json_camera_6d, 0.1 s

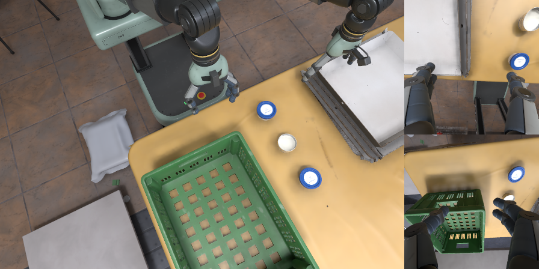R 29 -84 678, 14 53 84, 91 -39 10, 82, tips 0 -52 146, 12 47 147, -12 47 147. L 373 -198 783, 6 34 94, -90 43 -10, 126, tips 0 75 145, 12 -74 147, -12 -74 147. Camera 857, -6 -34 -94
{"right": {"position": [0.029, -0.084, 0.678], "rotation": [-0.380, -0.753, 0.538, 0.915, -0.392, 0.097], "gripper": 0.082, "thumb": [0.000, -0.052, 0.146], "index": [0.012, 0.047, 0.147], "middle": [-0.012, 0.047, 0.147]}, "left": {"position": [0.373, -0.198, 0.783], "rotation": [0.436, 0.836, -0.332, -0.898, 0.429, -0.098], "gripper": 0.126, "thumb": [0.000, 0.075, 0.145], "index": [0.012, -0.074, 0.147], "middle": [-0.012, -0.074, 0.147]}}

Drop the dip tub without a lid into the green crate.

{"right": {"position": [0.094, -0.081, 0.677], "rotation": [-0.358, -0.713, 0.602, 0.919, -0.385, 0.091], "gripper": 0.082, "thumb": [0.000, -0.050, 0.145], "index": [0.012, 0.049, 0.147], "middle": [-0.012, 0.049, 0.147]}, "left": {"position": [0.372, -0.198, 0.783], "rotation": [0.435, 0.837, -0.332, -0.898, 0.429, -0.097], "gripper": 0.126, "thumb": [0.000, 0.075, 0.145], "index": [0.012, -0.074, 0.147], "middle": [-0.012, -0.074, 0.147]}}
